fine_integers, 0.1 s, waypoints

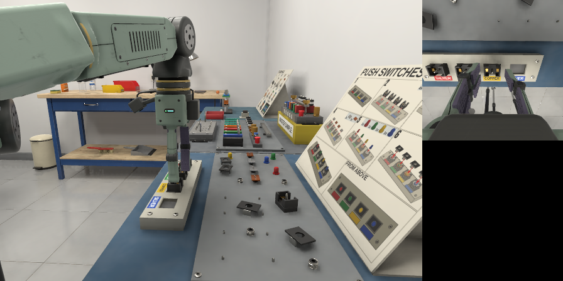R 574 -36 59, 0 0 -100, -26 -96 0, 50. Base. Camera 541 -551 246, 19 95 -25, 98 -20 0
57406,-3618,5911,31110,-4160,26,5004,0,0,0

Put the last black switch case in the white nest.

65829,-7367,5911,31305,-2411,8,4998,20,46,0
